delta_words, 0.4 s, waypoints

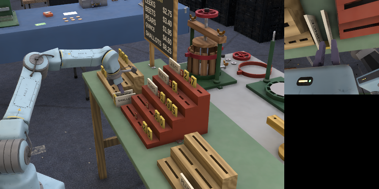R -122 800 1503, 27 96 11, 37 0 -93, 16. Base. Camera 893, -1 48 88, 100 3 0

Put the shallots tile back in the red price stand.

R left 7 up 5 near 1 tipaway 7 tipright 19 B500500500
